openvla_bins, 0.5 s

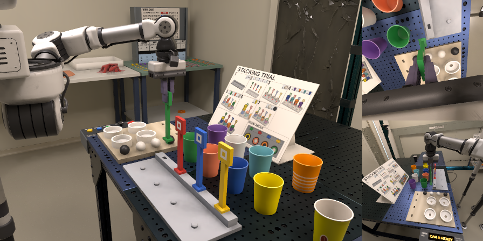R -44 -73 971, 0 94 34, -87 17 -47, 9. Base. Camera 492, 1 -94 -35

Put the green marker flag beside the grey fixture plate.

122 153 97 128 128 128 0 128 128 128
